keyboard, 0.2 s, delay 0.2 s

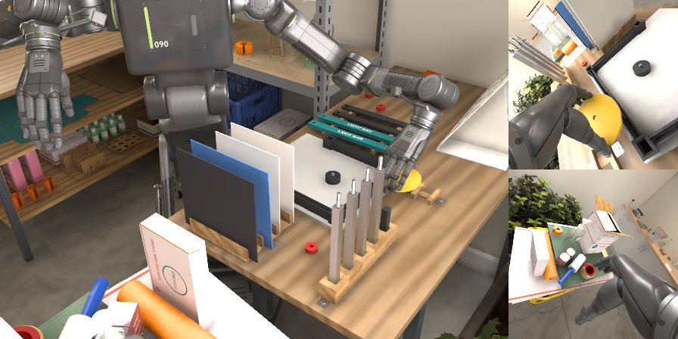R -378 468 866, 0 100 0, 6 0 -100, 96, tips 15 -12 123, 21 106 124, 4 106 125, -13 107 122, -28 104 102. L 314 758 1074, 1 100 0, 76 -1 65, 96, tips 15 14 122, 22 -103 125, 4 -104 125, -12 -97 122, -28 -97 105. Base. Camera 1629, -3 56 83, 100 5 0

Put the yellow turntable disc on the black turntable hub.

L> a41 w22 x8
